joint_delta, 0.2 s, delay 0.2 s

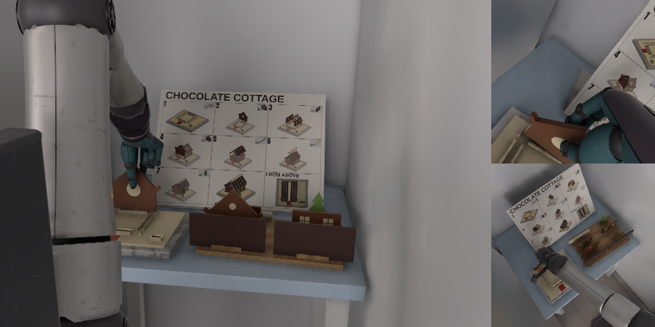R joints -22 24 -6 89 -3 29 14, 619 177 96, 2 6 -100, 99 11 2, 3, tips 16 36 124, 24 55 125, 6 53 125, -10 43 56, -22 42 51. Torso joints 559. Base. Camera -307 -244 430, 94 18 -28, 19 -98 2

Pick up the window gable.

R460511468497457502535497t500515494i498493497m499491495r500499500l501499500
